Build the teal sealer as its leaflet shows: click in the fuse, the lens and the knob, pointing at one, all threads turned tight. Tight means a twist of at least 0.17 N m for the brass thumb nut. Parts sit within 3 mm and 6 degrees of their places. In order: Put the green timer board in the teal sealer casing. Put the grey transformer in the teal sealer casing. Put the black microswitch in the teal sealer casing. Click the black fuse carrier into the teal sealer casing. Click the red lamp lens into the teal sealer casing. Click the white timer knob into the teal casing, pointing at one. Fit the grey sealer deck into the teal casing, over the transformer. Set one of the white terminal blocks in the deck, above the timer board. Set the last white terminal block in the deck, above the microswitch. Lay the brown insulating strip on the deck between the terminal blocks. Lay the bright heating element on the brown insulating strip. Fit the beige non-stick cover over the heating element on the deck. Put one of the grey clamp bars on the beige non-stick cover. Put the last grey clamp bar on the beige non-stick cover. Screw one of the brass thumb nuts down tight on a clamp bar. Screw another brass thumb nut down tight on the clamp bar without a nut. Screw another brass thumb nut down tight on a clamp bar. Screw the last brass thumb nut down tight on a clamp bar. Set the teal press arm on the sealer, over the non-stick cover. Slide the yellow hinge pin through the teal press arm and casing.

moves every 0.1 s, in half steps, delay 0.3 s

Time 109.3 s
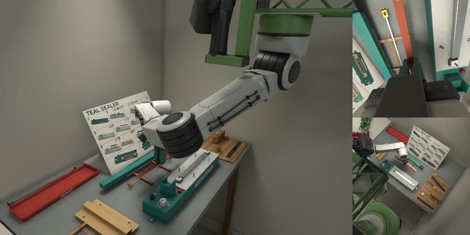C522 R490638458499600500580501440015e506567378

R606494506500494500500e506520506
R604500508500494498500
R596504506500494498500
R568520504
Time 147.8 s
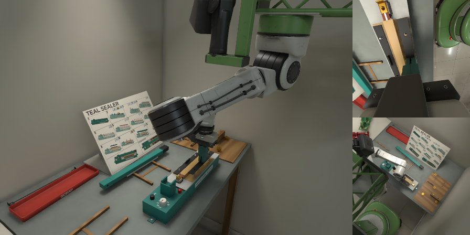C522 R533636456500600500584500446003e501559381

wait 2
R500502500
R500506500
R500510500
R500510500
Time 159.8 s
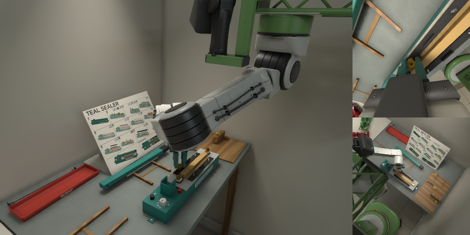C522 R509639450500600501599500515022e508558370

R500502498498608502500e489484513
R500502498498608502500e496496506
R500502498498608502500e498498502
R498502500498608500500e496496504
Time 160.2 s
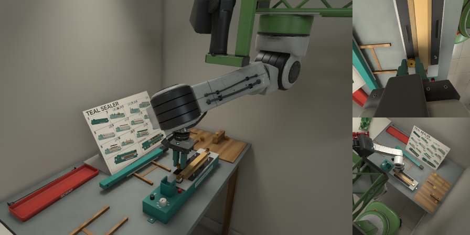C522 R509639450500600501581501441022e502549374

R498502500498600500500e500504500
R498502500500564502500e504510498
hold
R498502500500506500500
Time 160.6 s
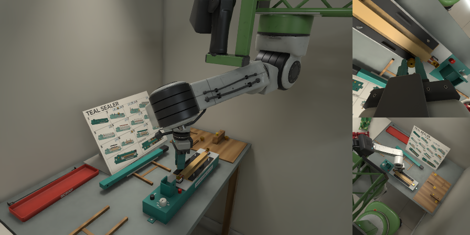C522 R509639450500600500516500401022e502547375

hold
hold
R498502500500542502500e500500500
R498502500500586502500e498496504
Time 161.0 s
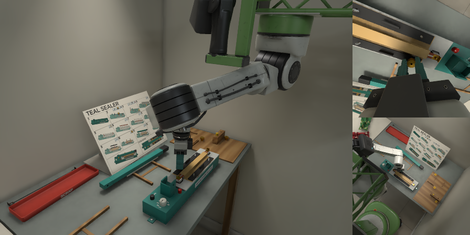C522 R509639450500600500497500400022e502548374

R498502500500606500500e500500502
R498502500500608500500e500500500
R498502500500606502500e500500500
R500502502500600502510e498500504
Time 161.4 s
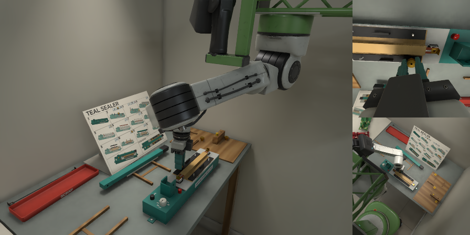C522 R509639450500600500458500409022e502548375

R500502502500564502508
R500502502500526500500
hold
hold
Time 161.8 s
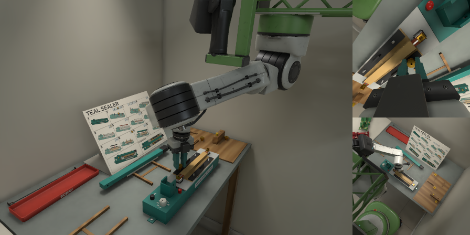C522 R509639450500600500409500460022e502548375

hold
hold
hold
hold
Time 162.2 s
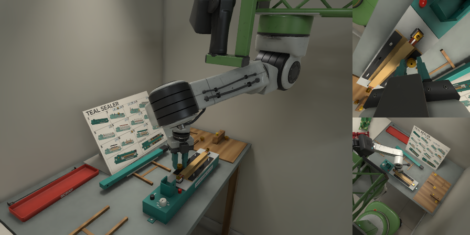C522 R509640450500600500407500464030e501547375

R500498500500456500500e513524489
R500500500500412500500
R500500498500394500500
R500500500500394500500
R500500500500394500500e535560482
R500500500500394502500
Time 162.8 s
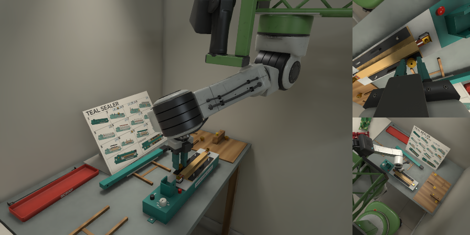C522 R509640450500600500428500430030e504552373

R500498500500394502500
R500500500500394500500
R500500500500394500500
R500500500500394500500
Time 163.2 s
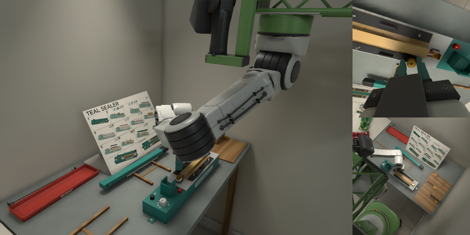C522 R509640450499600500498500400030e511564369

R500500500500394500500e546566503
R500500500500392500500
R502498500500392500500
R502498500500394500500e535546510
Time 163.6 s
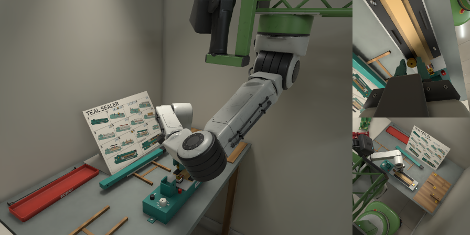C522 R509640450500600500569500428030e519576368

R500500500500394500500e514518505
R498500500500402502500e506508502
R500500500500438500500
R502500500500476500500
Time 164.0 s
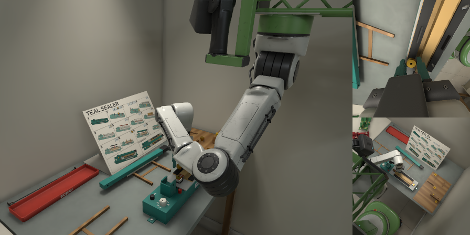C522 R509640450500600500600500499030e529589370

R500500500
hold
R500498500500494500500e494494498
R500498500500458500500e490488495
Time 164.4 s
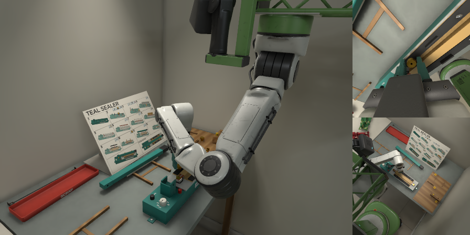C522 R509640450499600500593501536030e530591370

R500500500500418500500e494492498
R500500500502398500500e500498500
R500500500502392500500e498496498
R502498500502392500500e498498500
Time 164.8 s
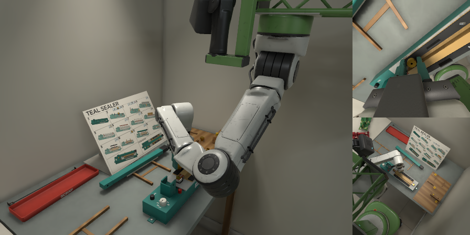C522 R509639450499600500584501554030e529590370

R502500500500394500500e504506502
R500500500500394500500e504504502
R500500500502392500500e504502500
R500498500502392500500e500500500
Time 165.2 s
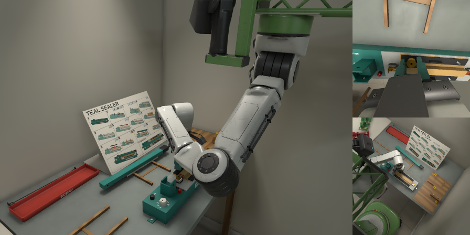C522 R509639450499600500521500598030e529589370

R500498500502394500500e496496500
R500498500500394500500e498498500
R500500500500400500484e508510504
R500500500500436500500
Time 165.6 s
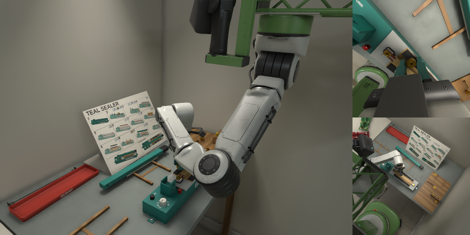C522 R509639450499600500445499584030e530590370

hold
hold
hold
hold
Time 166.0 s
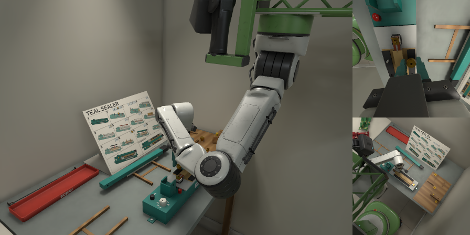C522 R509639450499600500409499541023e531591371

hold
R500500500500544500500
R500500500500588500500e457444485
R500500500500606500500
R500500500500608500500
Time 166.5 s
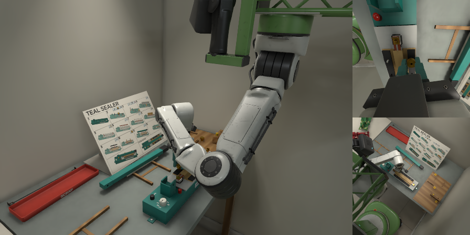C522 R509639450499600500410499544022e531591371

R500500500498608500500
R500500500498608500500e450434503
R500500500498608500500
R500500500498608500500
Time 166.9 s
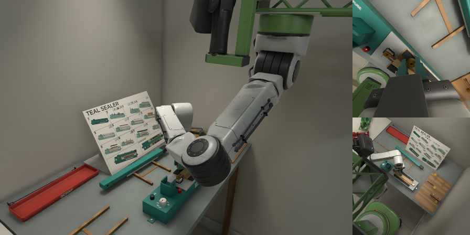C522 R509639450499600501467499594022e522579368

R500500500498608502500
R500500500498608502500e461440518
R500500500498608500500
R500500500498608500500
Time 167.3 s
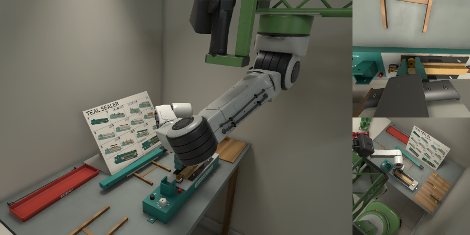C522 R509639450500600500544500590022e513566369

R500500500498608502500e467444524
R500500500500600502500
R500500500500562502500
R500500500500524502500
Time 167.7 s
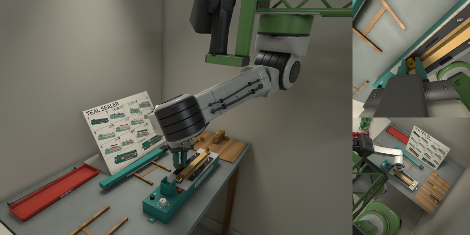C522 R509640450500600500595500532022e505554372

hold
hold
R500500500498544500500e502508496
R500500500498588500500e502508498
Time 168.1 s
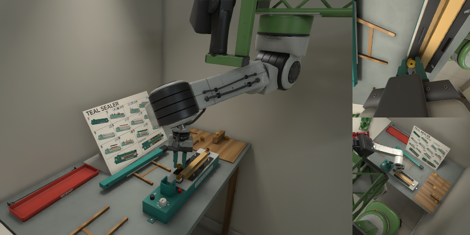C522 R509640450500600500600500494022e501547375

R500500500500606500500e502504500
R500500500500606500500e502504500
R500500500500608502500e502504500
R500500500500608502500e498494500
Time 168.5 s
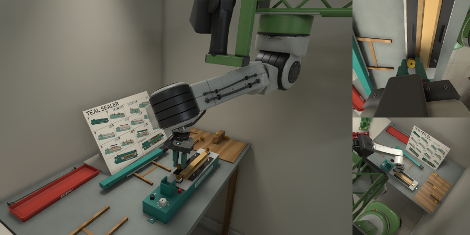C522 R509640450500600500589500455022e502548375

R498500500500608500500e500498500
R498500500498608500500e496494502
R498500500498608500500e498500502
R498500500500608502500e504506494
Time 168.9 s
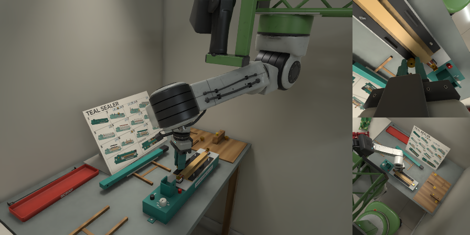C522 R509640450499600500530500405022e502548375

R498500500500608502500e500500502
R498500500500608500500e500500502
R500500500500608500500e498496504
R500500500500600502510e498496504
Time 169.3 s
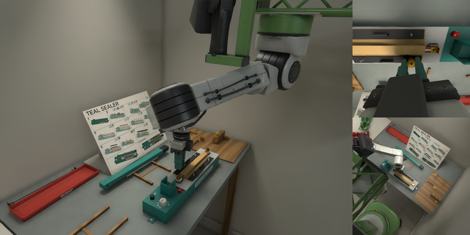C522 R509640450500600500453500411022e502548375

R500500500500564502508
R500500502500524500500
Re500504502
hold
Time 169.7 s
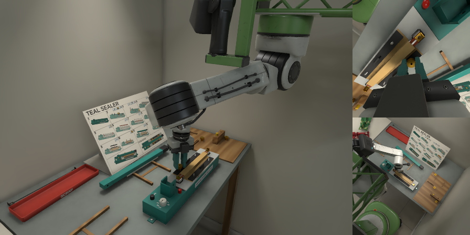C522 R509640450499600500406500466022e501547375

R500498498
hold
hold
hold
